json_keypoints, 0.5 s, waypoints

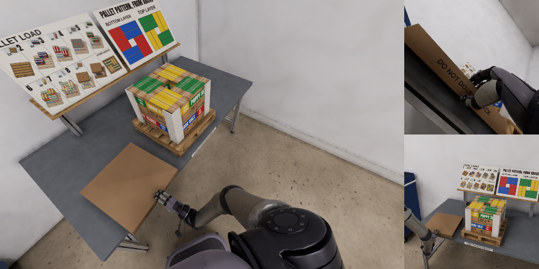R 392 70 21, 74 58 -33, 26 20 94, 30, tips 13 22 103, 17 65 105, 3 66 105, -11 65 102. Base. Head -23 53. Camera 118 -30 788, 56 -24 -80, -39 -92 0
{"arm": {"points": [302.9, 0.2, 60.2, 385.4, 65.0, -3.2, 398.6, 75.1, 44.4], "thumb": [13.0, 22.4, 103.4], "index": [17.4, 65.1, 105.2], "middle": [3.4, 65.7, 104.8], "ring": [-10.8, 65.0, 102.0]}, "base": [0.0, 0.0, 0.000], "head": [-0.401, 0.921]}

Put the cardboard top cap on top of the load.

{"arm": {"points": [302.4, 0.2, 95.1, 387.6, 66.6, 39.9, 396.5, 73.6, 73.4], "thumb": [17.2, 59.3, 86.0], "index": [16.5, 40.1, 99.1], "middle": [3.3, 51.4, 101.8], "ring": [-10.6, 59.7, 101.4]}, "base": [-0.2, 0.0, -0.001]}
